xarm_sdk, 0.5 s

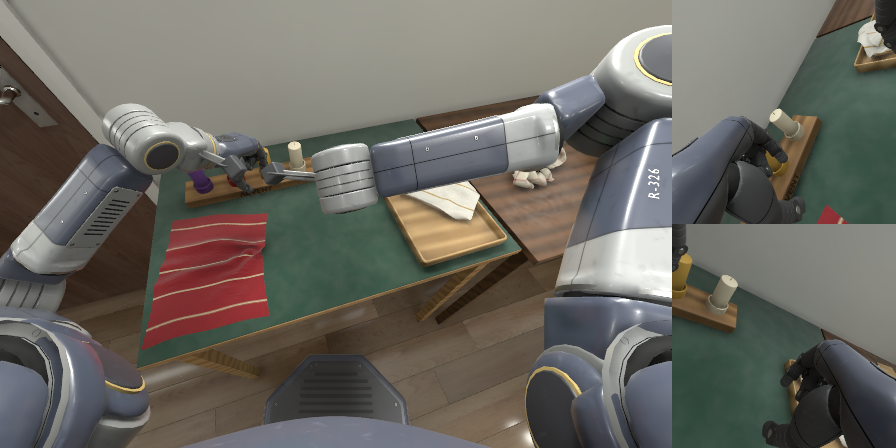R 450 -15 163, 13 -4 -99, 98 -14 14, 26, tips 15 18 125, 15 76 126, 6 43 75, -10 40 66, -22 39 60. L 503 179 163, 14 -5 -99, -90 41 -14, 26, tips 15 -18 124, 15 -75 126, 7 -43 75, -10 -40 66, -22 -39 60. Base. Head 0 55. Camera 105 4 557, 57 0 -82, 0 -100 0
right.set_servo_cartesian([450.1, -15.0, 162.6, 172.0, 1.1, 81.8])
right.set_gripper_position(232)
right.move_thumb(14.6, 18.1, 124.8)
right.move_index(15.0, 75.5, 125.6)
right.move_middle(6.5, 43.1, 74.6)
right.move_ring(-9.7, 39.9, 66.1)
right.move_little(-21.7, 38.7, 59.5)
left.set_servo_cartesian([502.7, 178.8, 163.2, -171.8, 0.8, -114.5])
left.set_gripper_position(231)
left.move_thumb(14.8, -18.3, 124.2)
left.move_index(15.1, -75.3, 125.7)
left.move_middle(6.6, -43.5, 74.5)
left.move_ring(-9.6, -39.9, 65.7)
left.move_little(-21.6, -39.3, 59.5)
base.move(0.0, 0.0, 0.0)
head.move(0.0, 55.0)

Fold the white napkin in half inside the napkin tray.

right.set_servo_cartesian([449.5, -15.0, 162.5, 172.1, 1.0, 81.8])
right.move_index(14.9, 75.8, 125.6)
right.move_middle(6.5, 43.2, 74.7)
right.move_ring(-9.7, 39.8, 66.1)
right.move_little(-21.5, 38.7, 59.5)
left.set_servo_cartesian([502.2, 178.2, 163.6, -171.8, 0.9, -114.4])
left.set_gripper_position(232)
left.move_thumb(14.7, -18.4, 125.0)
left.move_index(15.1, -75.0, 125.6)
left.move_middle(6.6, -43.5, 74.2)
left.move_little(-21.5, -39.3, 59.6)
base.move(50.2, -88.8, -15.4)
